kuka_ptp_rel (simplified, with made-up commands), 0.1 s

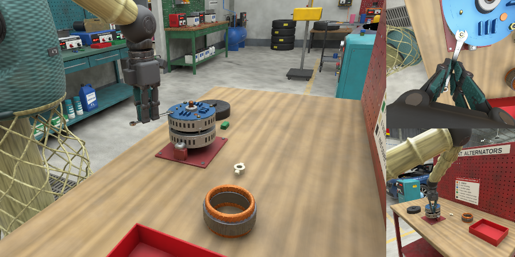R joints 136 47 29 123 -74 -56 10, 606 -283 151, -1 0 -100, 69 -72 -1, 10. Torso joints 701. Camera 802 -954 424, -10 90 -42, 100 9 -4

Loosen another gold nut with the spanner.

PTP_REL {A1 -0.23, A2 0.07, A3 0.18, A4 -0.56, A5 0.12, A6 -0.38, A7 -3.99}
GRIP(0.4)
